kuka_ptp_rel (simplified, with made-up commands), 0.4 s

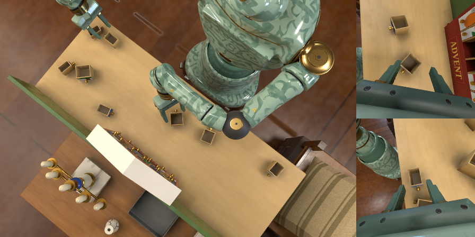R joints 86 92 -94 94 151 -87 -75, 379 -460 80, 0 57 -82, 100 0 0, 52. L joints 96 -7 -97 86 125 -144 -138, 471 -18 109, 29 44 -85, 94 -31 16, 70. Torso joints 254. Base. Camera 569 84 1335, -8 -6 -100, -62 79 0

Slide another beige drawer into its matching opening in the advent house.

L: PTP_REL {A1 -5.84, A2 0.51, A3 1.18, A4 6.83, A5 -5.38, A6 -5.78, A7 -15.90}
